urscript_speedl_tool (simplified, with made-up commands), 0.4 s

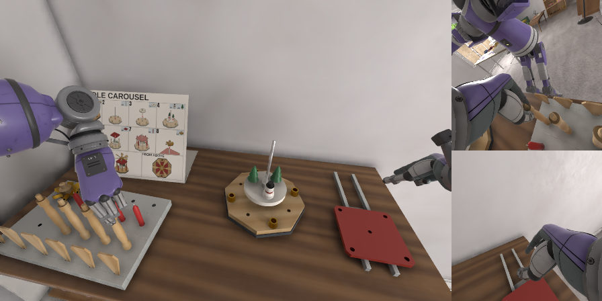R 413 341 362, -31 81 49, 84 0 54, 22, tips 15 21 125, 15 73 126, 6 43 74, -10 40 66. L -244 360 265, 0 100 0, -54 0 84, 6, tips 15 -33 125, 15 -64 126, 6 -44 74, -10 -40 66. Base. Head 9 36. Camera 1314, 0 59 81, 100 0 0

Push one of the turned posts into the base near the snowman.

right: speedl(in_tool([0.000, 0.000, 0.000, 0.00, 0.00, 0.00]), a=5)
right: rq_move(197)
right: set_thumb([0.000, 0.000, 0.000])
right: set_index([0.000, 0.000, 0.000])
right: set_middle([0.000, 0.000, 0.000])
right: set_ring([0.000, 0.000, 0.000])
left: speedl(in_tool([0.000, 0.000, -0.011, 0.00, 0.00, 0.00]), a=5)
left: rq_move(255)
left: set_thumb([0.002, -0.020, -0.008])
left: set_index([0.005, 0.019, -0.007])
left: set_middle([0.000, -0.002, -0.006])
left: set_ring([0.000, 0.001, -0.007])
set_base([0.000, 0.000, 0.000])
set_head([0.00, 0.00])
